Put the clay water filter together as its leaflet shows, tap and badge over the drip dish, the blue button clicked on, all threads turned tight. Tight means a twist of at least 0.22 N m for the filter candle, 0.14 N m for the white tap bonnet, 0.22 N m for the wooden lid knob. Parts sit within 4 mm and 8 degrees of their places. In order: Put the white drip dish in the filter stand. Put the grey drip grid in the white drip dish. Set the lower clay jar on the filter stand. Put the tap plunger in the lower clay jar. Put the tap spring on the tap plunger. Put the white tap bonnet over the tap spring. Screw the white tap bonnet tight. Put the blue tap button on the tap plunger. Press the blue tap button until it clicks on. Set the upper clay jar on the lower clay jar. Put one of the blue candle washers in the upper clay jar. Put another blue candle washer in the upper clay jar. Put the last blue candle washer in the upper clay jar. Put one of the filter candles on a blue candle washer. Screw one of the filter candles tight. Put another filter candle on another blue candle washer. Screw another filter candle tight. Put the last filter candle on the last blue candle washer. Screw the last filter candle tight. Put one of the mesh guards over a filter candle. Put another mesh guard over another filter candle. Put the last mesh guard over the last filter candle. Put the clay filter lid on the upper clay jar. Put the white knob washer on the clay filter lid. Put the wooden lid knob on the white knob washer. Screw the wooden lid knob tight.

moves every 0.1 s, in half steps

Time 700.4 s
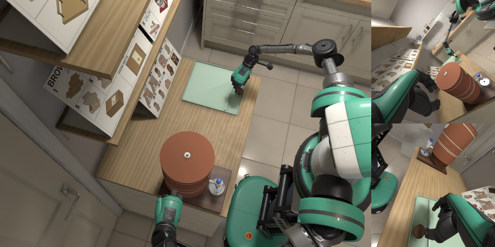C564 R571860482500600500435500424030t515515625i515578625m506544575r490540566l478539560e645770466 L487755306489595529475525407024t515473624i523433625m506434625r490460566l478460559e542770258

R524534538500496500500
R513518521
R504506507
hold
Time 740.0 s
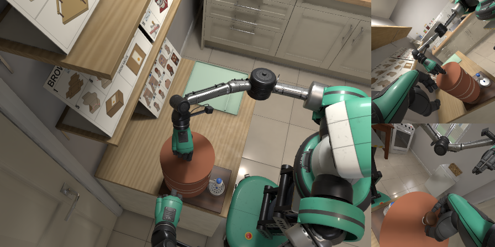C564 R499786363500600500517500402021t515521625i515572625m507543574r490540566l478539560e568752415 L487755306489595529475525407024t515473624i523433625m506434625r490460566l478460559e542770258

R503498500500468500500t500505500i500495500
Rt500505499i501496499
Rt500511498i501491498m500500497r500500497l501500498
R499500501501502501500t501517496i502485496
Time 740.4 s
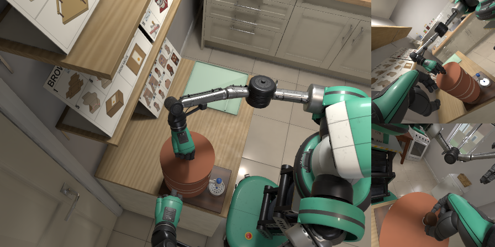C564 R500786363501600499531499405019t515522625i515570625m507543573r490540565l479539559e566751408 L487755306489595529475525407024t515473624i523433625m506434625r490460566l478460559e542770258

R497502500501520501500t502522494i503480494m500500497r500500497l501500497e507502535
R500502500501546501500t501514497i502486497m500500497r500500497l501500497
R501504501501570501500m500500497
R500506503500582500500t502518495i502484495m500500497r500500497l500500498
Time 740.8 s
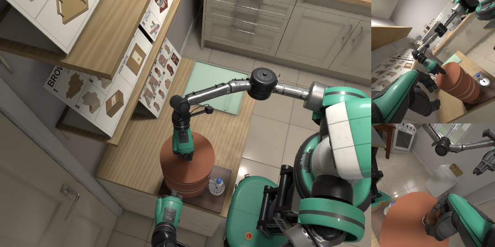C564 R500786363500600500504500400018t514523624i516569625m507543569r491540561l479539556e570752420 L487755305489595529475525407024t515473624i523433625m506434625r490460566l478460559e542770258

R500508503500586500500t503521494i502481494m500500497r500500497l500500498e537496582
R499510501500588500500t504524493i503477493m500500497l500500498
R499510501500584500500t504526492i503474491m500500497r500501498l500501498
R500512503500576500500t504527491i504472490m500500497r499501498l500501498
